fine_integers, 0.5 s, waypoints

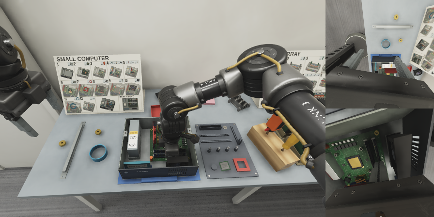R 444 -50 42, 0 0 -100, -100 1 0, 2. L 431 311 307, 0 0 -100, 97 -23 0, 87. Base. Head -3 47. Camera 131 -4 651, 68 -4 -73, -5 -100 0
44393,-5024,4151,22140,-22252,-2,222,43087,31087,30674,24628,19492,-6,8733,0,0,0,-514,8195

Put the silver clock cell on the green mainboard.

44393,-5024,4551,22161,-22295,-22,1722,43015,31175,30654,24627,19491,-1,8733,0,0,4,-485,8210
